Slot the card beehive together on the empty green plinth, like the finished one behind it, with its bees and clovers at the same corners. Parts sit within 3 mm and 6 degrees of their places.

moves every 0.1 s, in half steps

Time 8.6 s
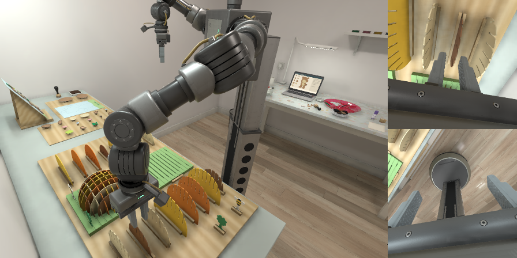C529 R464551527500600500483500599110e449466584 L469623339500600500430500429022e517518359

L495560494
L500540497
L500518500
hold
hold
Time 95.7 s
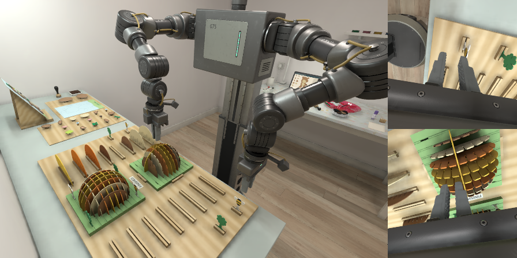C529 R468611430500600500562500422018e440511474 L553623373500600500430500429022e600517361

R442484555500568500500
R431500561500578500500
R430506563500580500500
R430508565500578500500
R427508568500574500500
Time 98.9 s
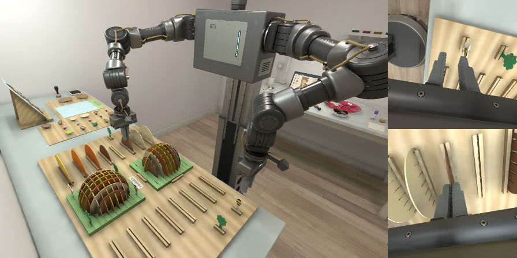C529 R428632457500600500430500429002e417528507 L553623374500600500430500429022e600517361

hold
hold
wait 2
R501486501
R501472501
R500450500
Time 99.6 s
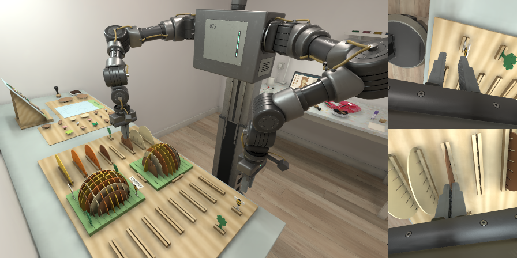C529 R428630457500600500430500429002e416527507 L552623374500600500430500429022e600517361

R503438497500496500500
R519438488500476500500
R538448477500452500500
R554458468500432500500
R560462462500422500500e523460450
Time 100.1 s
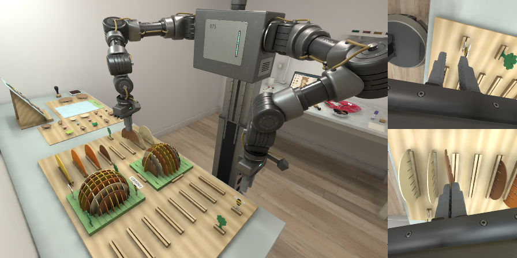C529 R435616453500600500457500410002e416518504 L553623374500600500430500429022e600517361

R562464461500420500500e527460446
R563464463500420500500e530460446
R565464461500420500500
R563466463500420500500
R563466463500420500500
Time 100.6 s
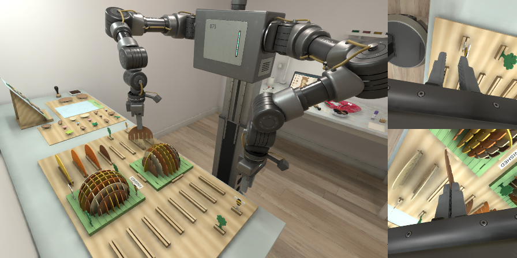C529 R450607443500600500523500403002e424509491 L553623374500600500430500429022e600517361

R562466461500422500500
R559468464500424500500
R551476468500432500500
R535500479499454499500
R519522488499476499500e521508479
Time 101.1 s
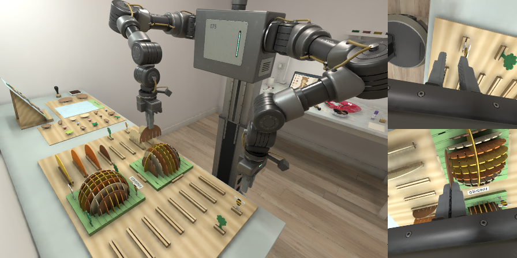C529 R462603436500600500570500428002e433503481 L553623374500600500430500429022e600517361

R506538497500492500500e512520487
R501534499
R500522500
hold
hold
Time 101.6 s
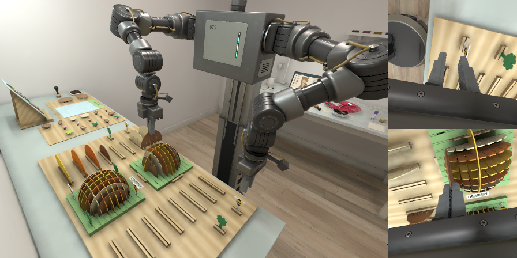C529 R463609435500600500571500430002e434507479 L553623374500600500430500429022e600517361

hold
hold
R501504501
R501510501
R501520501
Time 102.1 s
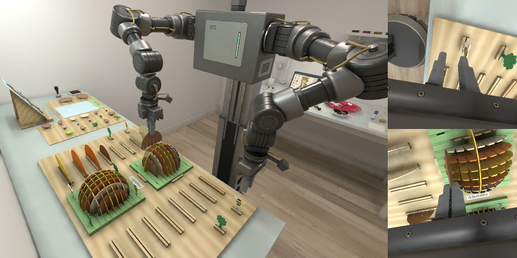C529 R463610436500600500571500429002e434507479 L553623374500600500430500429022e600517361

R499528501
R499532501
R500530500
R500528500
R500526500
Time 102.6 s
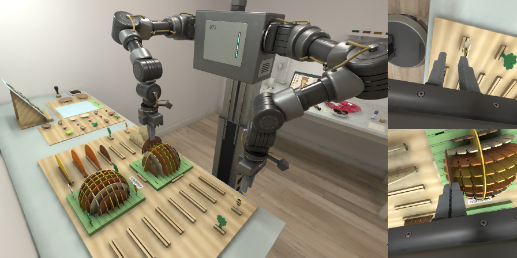C529 R463617436500600500571500429002e435513478 L553623374500600500430500429022e600517361

R500522500
R500520500
R500516500
R500514500
R500510500
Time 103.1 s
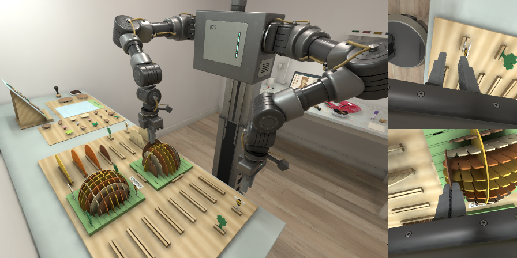C529 R463621436500600500571500429002e435516478 L553623374500600500430500429022e600517361

hold
hold
hold
R501500501500498500510
R501500501500498500507
hold
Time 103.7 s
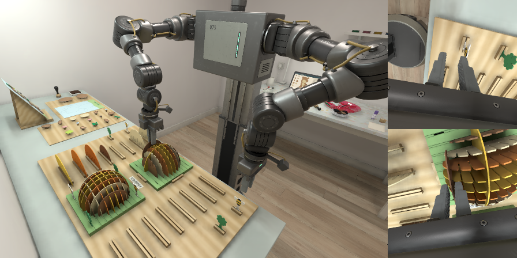C529 R463621436500600500571500430012e436517478 L553623374500600500430500429022e600517361

hold
R500496500
R500480500
R499466501
R491470508
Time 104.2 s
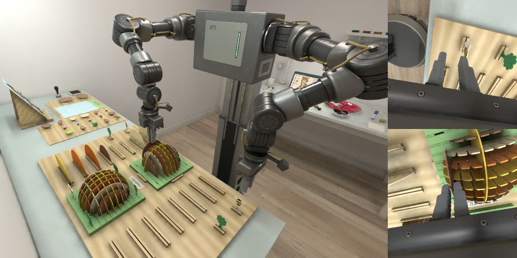C529 R463619436500600500571500430007e435514478 L553623374500600500430500429022e600517361

R484488515
R485508513
R491520508
R499528501
R500528500
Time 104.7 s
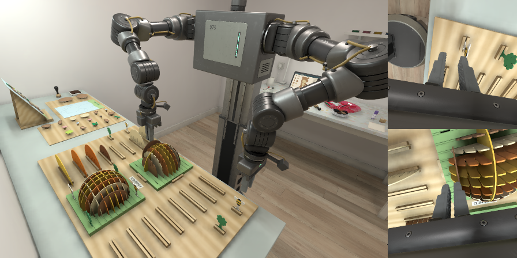C529 R460619438500600500571500430007e433515480 L552623374500600500430500429022e600517361

R503528500
R501528501
R501526501
R500518500
R500510500
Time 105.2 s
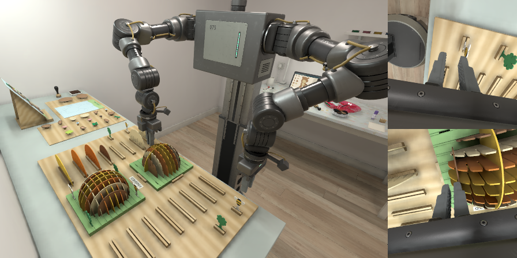C529 R460625438500600500572500430007e434519480 L553623374500600500430500429022e600517361

hold
R500504500
hold
hold
R500492500
R500478500
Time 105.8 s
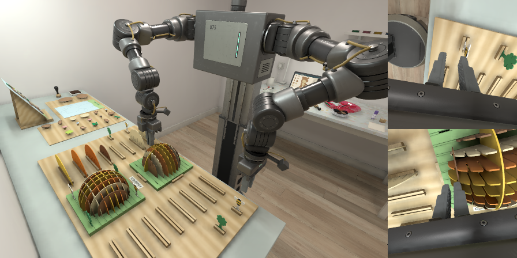C529 R461625438500600500572500430007e434519480 L553623374500600500430500429022e600517361

R499452501e494460503
R498434504500504500500e490446506
R492436515500518500500e482452519
R487456530500534500515e473470530
R479478543501554499500
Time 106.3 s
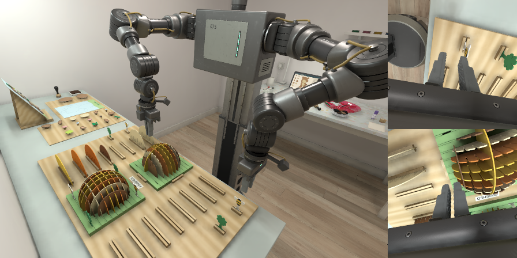C529 R460614440500600500566500425007e430510483 L553623374500600500430500429022e600517361

R473492551501568499500
R470504556501576499500
R468508561500578500500
R470510559500578500500
R470510562500578500500e466514555
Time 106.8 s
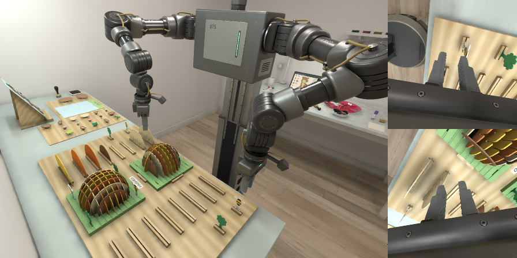C529 R452613454500600500508500400022e421513496 L553623374500600500430500429022e600517361

R470510559500576500500
R470510559500576500500
R470512559500578500500
R470510559501576499500
R475508550503562500500
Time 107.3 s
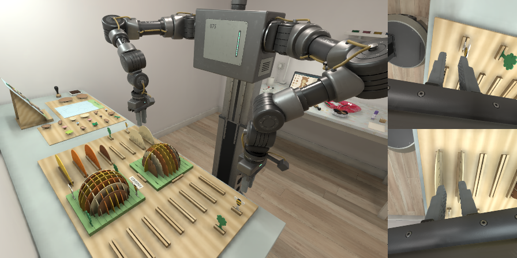C529 R445615468500600499446500416022e413517511 L553623374500600500430500429022e600517361

R481506536501544501500
R492504518500524500500
R498502507500510500500
hold
hold
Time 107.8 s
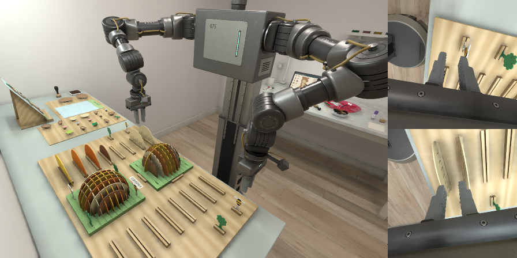C529 R443616473500600500430500429022e412518516 L553623374500600500430500429022e600517361

hold
R493504493
R487510485
R477522475
R471534470e508518482
